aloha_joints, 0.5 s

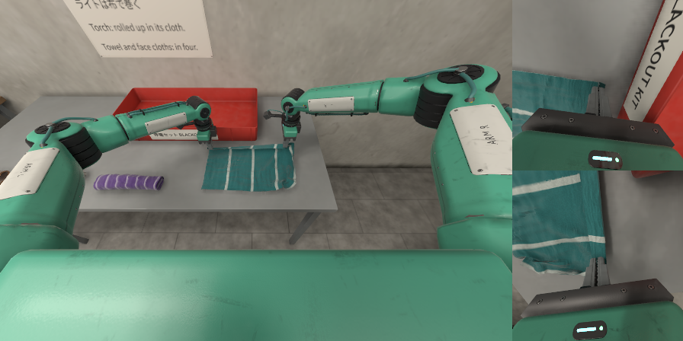R joints 94 24 -117 81 -81 66 -36, 661 -131 68, -1 0 -100, 100 0 -1, 3. L joints 76 33 -92 77 80 -78 -45, 681 215 29, 0 0 -100, 100 1 0, 1. Torso joints 647. Base. Head 0 55. Camera 129 0 627, 57 0 -82, 0 -100 0
[1.328, 0.581, -1.613, 1.336, 1.404, -1.353, -0.785, 0.00, 1.649, 0.416, -2.042, 1.411, -1.416, 1.149, -0.628, 0.02, 0.647, 0.000, 0.000, 0.000, 0.000, 0.960]

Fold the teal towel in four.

[1.327, 0.582, -1.613, 1.336, 1.402, -1.353, -0.786, 0.00, 1.594, 0.426, -2.048, 1.316, -1.422, 1.125, -0.722, 0.03, 0.648, 0.000, 0.000, 0.000, 0.001, 0.959]
